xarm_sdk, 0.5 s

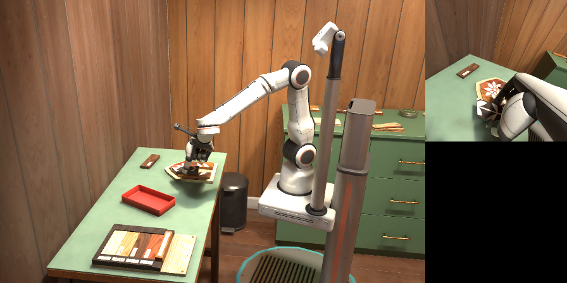R 499 235 88, 31 16 -94, 29 -95 -6, 27, tips 20 32 176, 22 97 178, 9 64 88, -14 62 80, -31 59 72. Base. Camera -209 1597 874, 36 -84 -40, -92 -40 1
arm.set_servo_cartesian([499.2, 234.9, 87.7, -176.2, -20.1, 15.8])
arm.set_gripper_position(171)
arm.move_thumb(20.1, 31.8, 176.4)
arm.move_index(22.1, 97.1, 177.7)
arm.move_middle(9.4, 64.0, 88.5)
arm.move_ring(-14.2, 61.5, 79.6)
arm.move_little(-31.0, 59.0, 72.2)
base.move(0.0, 0.0, 0.0)

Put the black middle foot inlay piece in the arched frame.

arm.set_servo_cartesian([483.2, 124.0, 82.5, -175.9, -17.7, 14.6])
arm.set_gripper_position(75)
arm.move_thumb(21.0, 44.9, 173.7)
arm.move_index(23.6, 84.3, 174.7)
arm.move_middle(9.4, 63.6, 88.7)
arm.move_ring(-14.4, 61.9, 79.3)
arm.move_little(-30.2, 58.7, 72.7)
base.move(0.0, 0.1, 0.0)
